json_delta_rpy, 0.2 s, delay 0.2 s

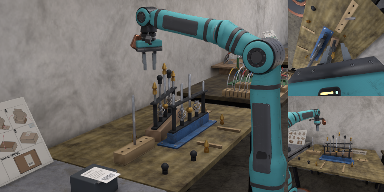R 620 20 1150, 0 -1 -100, 58 82 -1, 30. Base. Camera -493 1232 1410, 67 -70 -23, -73 -68 -3

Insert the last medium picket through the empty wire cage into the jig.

{"arm": {"position": {"x": 0.7, "y": 33.1, "z": -24.1}}}
